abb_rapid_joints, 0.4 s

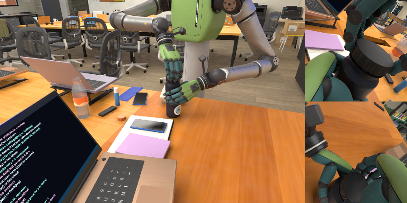R joints 75 7 -91 98 60 -56 26, 424 180 199, 0 -1 -100, 35 94 -1, 53, tips 15 14 124, 21 82 125, 3 83 125, -13 76 121, -27 85 110. L joints -21 31 -7 118 57 -24 40, 430 162 115, 28 -86 -43, -95 -30 0, 46, tips 15 -16 124, 21 -76 125, 4 -78 125, -12 -84 121, -27 -84 109. Camera 1053 717 489, -61 -65 -45, -72 69 -2
T_ROB_R: MoveAbsJ [75.5,7.5,-90.6,98.4,60.0,-56.5,26.3], vmax, fine, tool0;
T_ROB_R: g_MoveTo 53.2;
T_ROB_R: Set_thumb [14.8,14.1,124.3];
T_ROB_R: Set_index [21.2,82.0,125.1];
T_ROB_R: Set_middle [3.4,82.6,125.3];
T_ROB_R: Set_ring [-12.8,76.0,121.4];
T_ROB_R: Set_little [-27.0,85.4,110.3];
T_ROB_L: MoveAbsJ [-21.0,30.9,-6.5,117.6,57.5,-24.4,39.8], vmax, fine, tool0;
T_ROB_L: g_MoveTo 45.8;
T_ROB_L: Set_thumb [15.4,-16.4,123.6];
T_ROB_L: Set_index [20.9,-76.0,124.9];
T_ROB_L: Set_middle [4.0,-78.3,125.3];
T_ROB_L: Set_ring [-12.4,-83.7,121.3];
T_ROB_L: Set_little [-27.5,-83.8,109.0];

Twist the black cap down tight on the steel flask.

T_ROB_R: MoveAbsJ [70.3,2.3,-88.0,101.8,38.0,-78.2,63.5], vmax, fine, tool0;
T_ROB_R: g_MoveTo 38.5;
T_ROB_R: Set_thumb [16.9,44.3,117.3];
T_ROB_R: Set_index [20.2,62.8,122.2];
T_ROB_R: Set_middle [3.8,69.3,122.4];
T_ROB_R: Set_ring [-12.8,75.6,121.4];
T_ROB_R: Set_little [-27.6,88.9,109.6];
T_ROB_L: MoveAbsJ [-21.2,30.7,-6.4,117.7,57.3,-24.3,39.7], vmax, fine, tool0;
T_ROB_L: g_MoveTo 30.7;
T_ROB_L: Set_thumb [16.0,-44.1,118.2];
T_ROB_L: Set_index [20.6,-61.3,122.7];
T_ROB_L: Set_middle [4.2,-69.4,123.3];
T_ROB_L: Set_ring [-12.1,-80.0,121.2];
T_ROB_L: Set_little [-26.7,-81.6,109.3];
